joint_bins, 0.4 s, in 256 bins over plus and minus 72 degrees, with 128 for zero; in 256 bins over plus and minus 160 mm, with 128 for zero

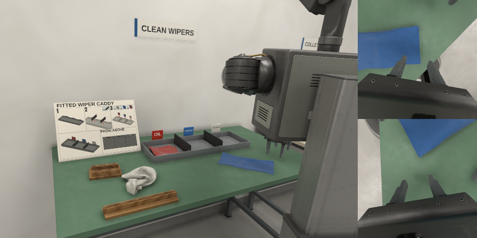R joints 93 20 -125 101 -55 -1 31, 488 -176 96, -3 3 -100, 68 74 0, 54. L joints 80 -12 -106 94 -74 -16 153, 388 -82 97, 7 -7 -100, -68 -74 0, 54. Torso joints 844. Base. Camera -697 538 583, 95 -11 -28, -9 -99 6

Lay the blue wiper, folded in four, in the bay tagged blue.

128 128 128 128 128 128 128 124 128 128 128 128 128 128 128 126 128 128 128 150
